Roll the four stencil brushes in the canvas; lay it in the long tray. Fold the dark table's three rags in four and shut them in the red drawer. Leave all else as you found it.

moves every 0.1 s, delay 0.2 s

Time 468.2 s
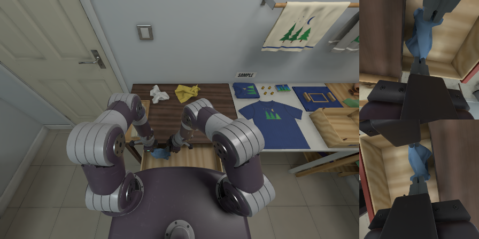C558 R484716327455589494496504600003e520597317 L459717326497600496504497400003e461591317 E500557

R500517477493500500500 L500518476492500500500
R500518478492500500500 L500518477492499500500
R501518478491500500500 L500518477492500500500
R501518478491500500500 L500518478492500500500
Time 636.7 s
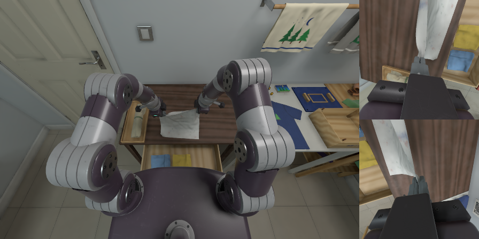C558 R529670374489595528497472596005e543558317 L479672366522595522502522403002e462563308 E500557

R500511507 L499510512500500500500
R500510507 L499509511500500500500
R500508505 L499507508
R500504503 L500504505500500500500
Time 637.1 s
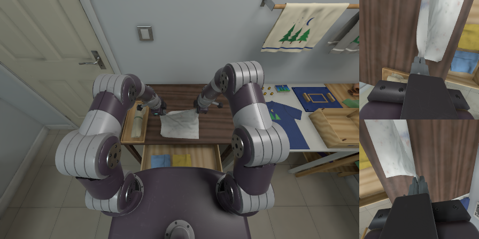C558 R529675377489595528497472596005e543563321 L478676371522595521502521402002e462568313 E500557

R500501500
L500499500
R500499499
hold
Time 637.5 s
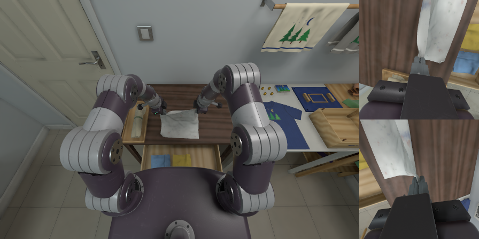C558 R529677379489595528497471596005e542565322 L478678373522595521502521402002e462571316 E500557

hold
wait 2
R500501501 L500502501
R500504503 L500504504499500500500
R500508506 L500508508
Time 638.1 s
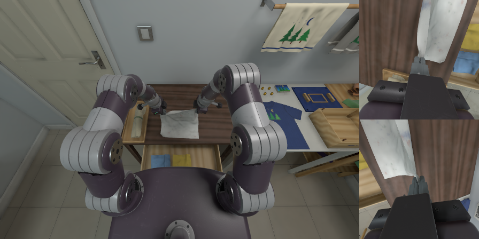C558 R529677379489595528497471596005e542565323 L478678374522595521502521402002e462571316 E500557

R500511508 L500510512498500500500
R500512509 L500511514
R501512509500500500500 L499511514498500500500
R501512506499500500500 L500511510498500500500
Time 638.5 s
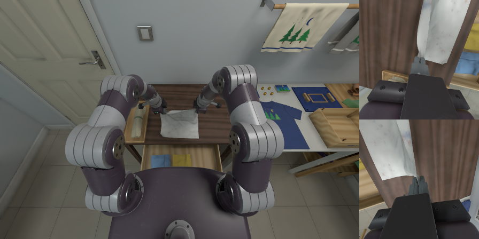C558 R529681382489595528497472596005e542569325 L478682377522596518502518402002e462575320 E500557

R500511502 L500510507497500500500
R500508494499500500500 L500508499496499500500
R500506487498500500500 L500506491494500501500
R500505482 L500505485494500501500
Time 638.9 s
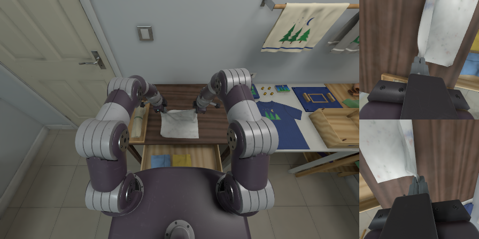C558 R529686385489596527497473596005e542574328 L478686381523596515502515401002e462581325 E500557

R500504480498500500500 L500505483493500500500
R500505478 L500505482493500500500
R500506480 L499506481492500500500
R500508480 L500507480493500500500
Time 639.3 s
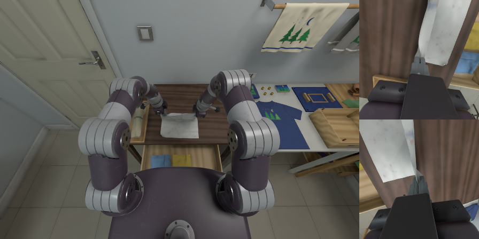C558 R529689378489596524497475597005e542574327 L478690377522597506502506400002e462583326 E500557

R500509481500500501500 L500508481493500500500
R499510481 L500510482493500500500
R500512482 L500512483493500500500
R500513484 L500513485493500500500
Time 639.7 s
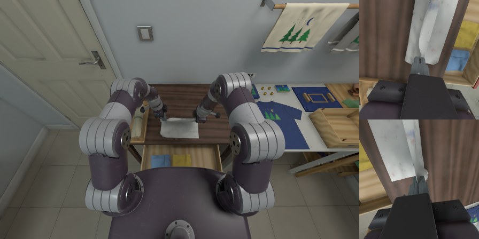C558 R529692370489597524497476597005e542575324 L478693370522597496502496400002e462584326 E500557

R500513485 L500513486493500500500
R499514487 L500513488494500500500
R499514489 L500513489494500500500
R500514491 L499513491494500500500
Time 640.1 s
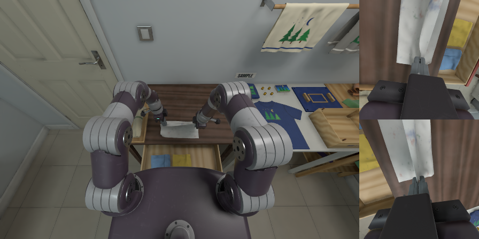C558 R529697365489597524497476597005e542580320 L478697364523597487502486401002e462588328 E500557

R500512492 L499512492494500500500
R500510494 L500509494496500500500
R500506495 L500506495498500500500
L500503497499500500500
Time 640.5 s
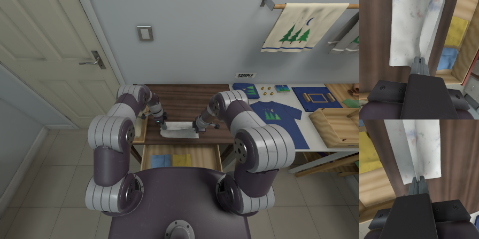C558 R529704360489597523497476597005e542585317 L478704360523595477502476403002e462594330 E500557

hold
R501500499
hold
hold
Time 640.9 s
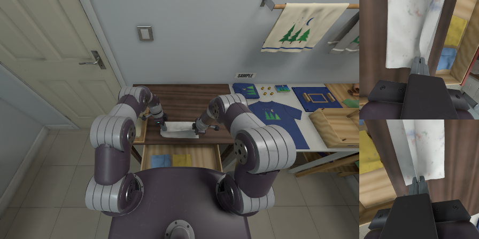C558 R529706359489597524497476597005e542587316 L478706359523594475502474403002e462596331 E500557

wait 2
R500500499 L500500499
R500502498499500500500 L500502498499500500500
R500505497498500500500 L500505498498500500500
R500507496497500500500 L500507497498500500500
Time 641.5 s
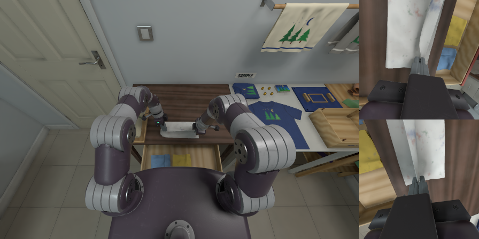C558 R530706359489597523497476597005e542587316 L478706359523594475502474403002e462596331 E500557

R500508496496500500500 L500508497498500500500
R500508496497500500500 L500507497498500500500
R500506497498500500500 L500506497498500500500
R500503498499500500500 L500504498
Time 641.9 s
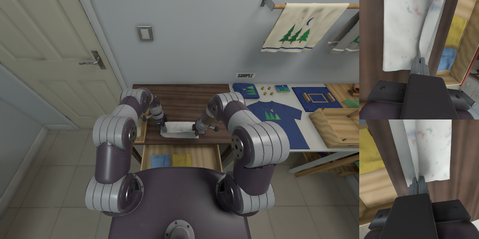C558 R530710358489598518497481598005e542589319 L478709358523593472502471404002e462600332 E500557

R500501498499500500500
L500499499500500500500
hold
hold
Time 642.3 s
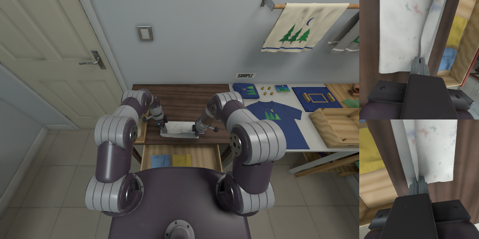C558 R530711357489598517497483598005e541590321 L478711357523593471502469405002e462602332 E500557

R500500497498500500510 L500499498500500500510
R500500495495500500515 L500498496500500500515
R500499494494500500500 L500498494
R500499495494500500508 L500498494500500500508
R500499494494500500500 L500497494
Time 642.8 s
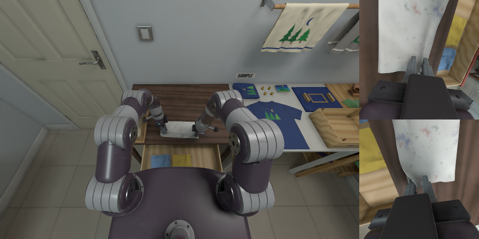C558 R530711356489598513497486599020e541590323 L478711357523593471502469405017e462602332 E500557

R500499494494500500508 L500497494500500500509
R500498494494500500500 L500498494
R501498494494500500500 L500497494
R501499493 L500496494
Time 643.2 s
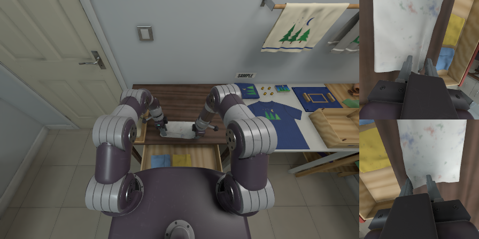C558 R530711355489599505497495600036e540588328 L478710355523593471502469405034e462600331 E500557

R500500490 L500495494
R500499489 L500493495
R500497490500500500500 L500491495
R500493492 L500489496
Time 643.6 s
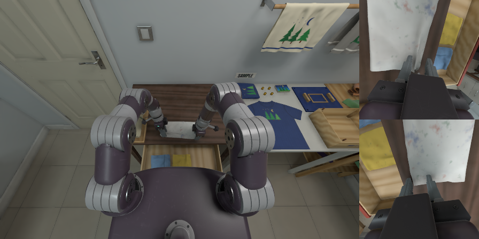C558 R530711352489599499497500600036e540588329 L478709352523593471502469405034e462598330 E500557

R500489495 L500486498
R500482498 L500482499
R500477501 L500479500
R500475503 L500480499
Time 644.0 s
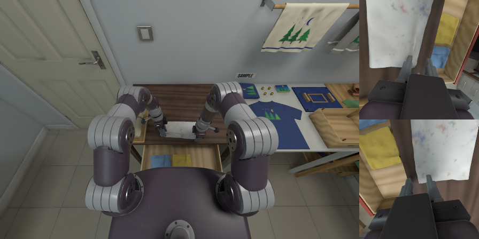C558 R530709349489599500497500600036e540585327 L478705351523593471502469405034e462594329 E500557

R500478504 L500483499
R500487501 L500489499
hold
hold
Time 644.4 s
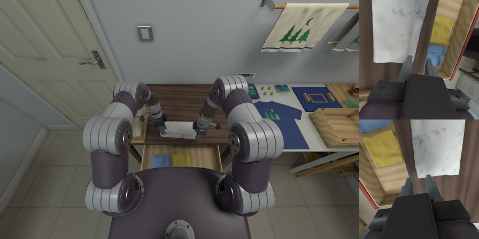C558 R530699350489599500497500600036e541577325 L478697352523593471502469405034e462587328 E500557

hold
R499499502499498500500 L502499499501498500500
R497498506499496500503 L503499498503496500504
R494498510498493500500 L504499498505493500500
